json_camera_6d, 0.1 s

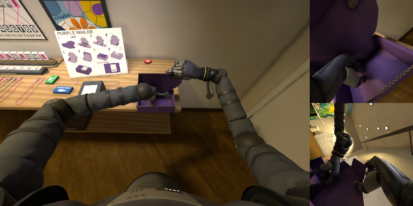R 83 -143 586, -78 -5 63, -60 -21 -77, 26, tips 18 20 124, 14 79 125, 7 44 75, -10 40 66, -22 39 60. L -12 -16 705, 1 58 81, -17 80 -57, 7, tips 15 -31 124, 15 -64 125, 6 -44 74, -10 -40 66, -21 -39 60. Base. Head 0 52. Camera 1362, 0 -62 -79
{"right": {"position": [0.083, -0.143, 0.586], "rotation": [-0.171, 0.977, -0.128, -0.604, -0.207, -0.769], "gripper": 0.026, "thumb": [0.018, 0.020, 0.124], "index": [0.014, 0.079, 0.125], "middle": [0.007, 0.044, 0.075], "ring": [-0.010, 0.040, 0.066], "little": [-0.022, 0.039, 0.060]}, "left": {"position": [-0.012, -0.016, 0.705], "rotation": [0.985, 0.131, -0.108, -0.169, 0.804, -0.570], "gripper": 0.007, "thumb": [0.015, -0.031, 0.124], "index": [0.015, -0.064, 0.125], "middle": [0.006, -0.044, 0.074], "ring": [-0.010, -0.040, 0.066], "little": [-0.021, -0.039, 0.060]}, "base": [0.000, 0.000, 0.000], "head": [0.001, 0.908]}

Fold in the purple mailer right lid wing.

{"right": {"position": [0.082, -0.133, 0.605], "rotation": [-0.214, 0.975, -0.057, -0.616, -0.180, -0.767], "gripper": 0.030, "thumb": [0.004, 0.015, 0.123], "index": [0.016, 0.077, 0.126], "middle": [0.007, 0.044, 0.074], "ring": [-0.010, 0.040, 0.066], "little": [-0.022, 0.039, 0.060]}, "left": {"position": [-0.013, -0.006, 0.719], "rotation": [0.986, 0.132, -0.101, -0.166, 0.803, -0.573], "gripper": 0.011, "thumb": [0.021, -0.028, 0.126], "index": [0.015, -0.065, 0.125], "middle": [0.006, -0.044, 0.074], "ring": [-0.010, -0.040, 0.066], "little": [-0.021, -0.039, 0.059]}, "base": [0.000, 0.000, 0.000], "head": [-0.001, 0.908]}
